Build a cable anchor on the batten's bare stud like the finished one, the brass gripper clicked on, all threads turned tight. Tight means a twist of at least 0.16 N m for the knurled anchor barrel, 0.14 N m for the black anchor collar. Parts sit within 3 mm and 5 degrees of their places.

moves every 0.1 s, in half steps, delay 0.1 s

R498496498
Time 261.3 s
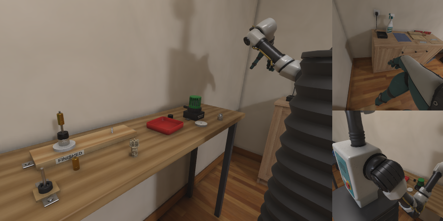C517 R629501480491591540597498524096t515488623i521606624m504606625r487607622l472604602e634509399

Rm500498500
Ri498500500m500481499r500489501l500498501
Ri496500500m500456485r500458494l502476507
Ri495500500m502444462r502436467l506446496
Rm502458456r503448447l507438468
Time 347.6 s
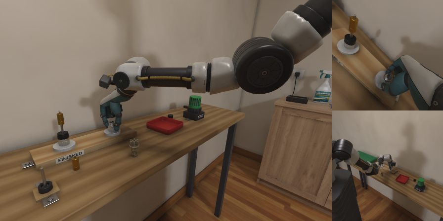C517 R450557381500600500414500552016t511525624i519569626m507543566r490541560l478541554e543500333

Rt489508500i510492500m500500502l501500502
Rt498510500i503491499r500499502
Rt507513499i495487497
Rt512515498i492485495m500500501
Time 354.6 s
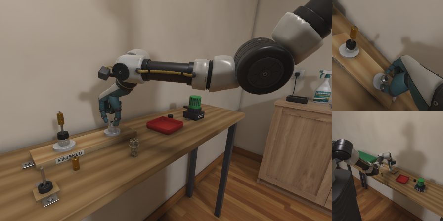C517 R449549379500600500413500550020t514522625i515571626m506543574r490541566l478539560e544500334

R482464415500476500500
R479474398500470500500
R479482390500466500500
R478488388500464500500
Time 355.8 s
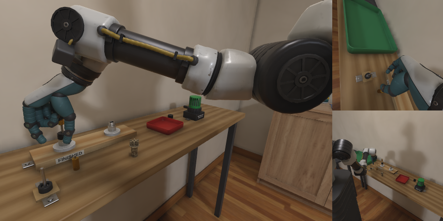C517 R437542322500600500401500490020t515522625i515571626m506543574r490541566l478539560e537503306

R496524470500490500500
R499522484
hold
R502502498
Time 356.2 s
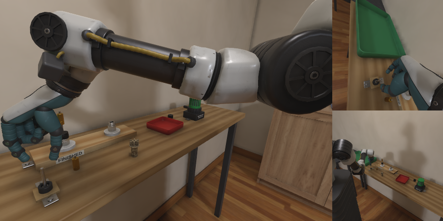C517 R436548316500600500401500484020t515522625i515571626m506543574r490541566l478539560e536503304

hold
hold
R500508498
R500520498
R500528498
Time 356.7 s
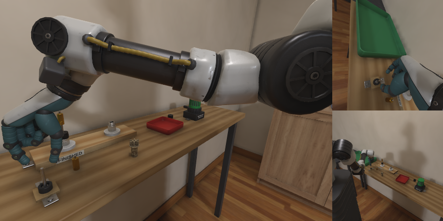C517 R436549317500600500401500484020t515522625i515571626m506543574r490541566l478539560e536503304

R500528498
R502524498
R502520498
R502514498
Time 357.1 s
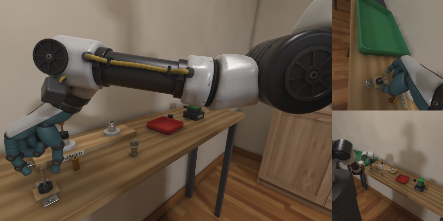C517 R435555317500600500401500484020t515522625i515571626m506543574r490541566l478539560e536503304

R502510498
hold
hold
hold
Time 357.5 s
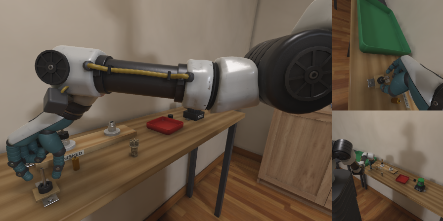C517 R435557317500600500401500484020t515522625i515571626m506543574r490541566l478539560e536503304

Rt501507500i500494500
hold
Rt501507500i500494500
Rt500506500i500493500
Rt499505500i500494500
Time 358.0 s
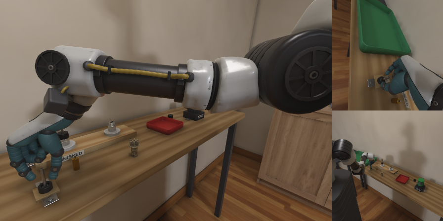C517 R435557317500600500401500484010t516529625i515565626m506543574r490541566l478539560e536503304

Rt499506500i500493500
Rt500506500i501493500
Rt500506500i501493500
Rt500506499i501493499
